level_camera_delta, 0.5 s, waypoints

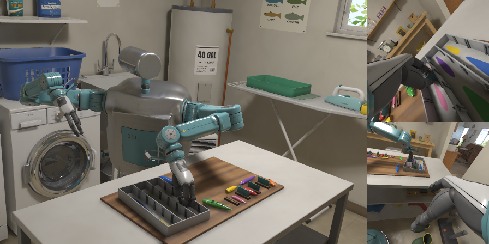R -379 523 1462, 45 88 13, 27 0 -96, 96, tips 15 -12 123, 21 106 124, 4 106 125. L 45 640 1126, 7 100 -6, -60 9 79, 1, tips 16 -45 123, 23 -61 125, 6 -61 125. Base. Camera 674, 2 31 95, 100 -7 0

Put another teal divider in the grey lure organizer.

R500500501 L500500500500500500516t500513501i500496500m500496500 B500500500
